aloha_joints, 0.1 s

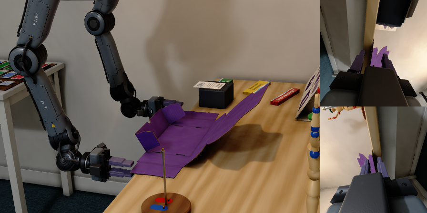R joints -32 3 -14 53 32 66 115, 186 -244 3, 100 1 -2, -2 0 -100, 24. L joints -35 1 -4 57 9 67 96, 189 245 8, 100 -1 -1, 1 -2 100, 52. Torso joints 689. Base. Camera 809 -1534 730, -34 87 -35, 94 35 -5
[-0.607, 0.018, -0.073, 0.992, 0.163, 1.176, 1.674, 0.56, -0.566, 0.052, -0.243, 0.917, 0.565, 1.150, 2.009, 0.25, 0.689, 0.000, 0.000, 0.000]

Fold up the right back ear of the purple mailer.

[-0.760, 0.065, -0.144, 1.225, 0.222, 1.030, 1.560, 0.85, -0.688, 0.214, -0.362, 1.126, 0.558, 0.955, 1.983, 0.25, 0.689, 0.000, 0.000, 0.000]
